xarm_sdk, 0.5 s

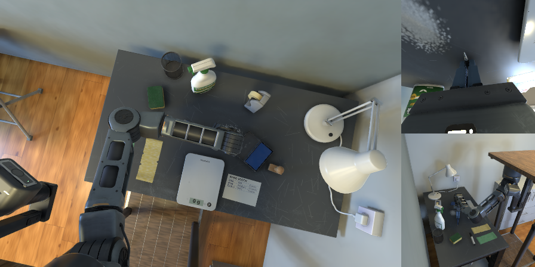R 703 -188 22, 15 40 -91, -94 33 -1, 8. Camera 616 -176 1000, 8 1 -100, 21 -98 0
arm.set_servo_cartesian([703.1, -187.8, 22.0, -179.6, 25.2, -109.3])
arm.set_gripper_position(76)

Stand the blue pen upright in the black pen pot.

arm.set_servo_cartesian([710.8, -163.2, 78.0, -173.2, 12.3, -99.4])
arm.set_gripper_position(57)
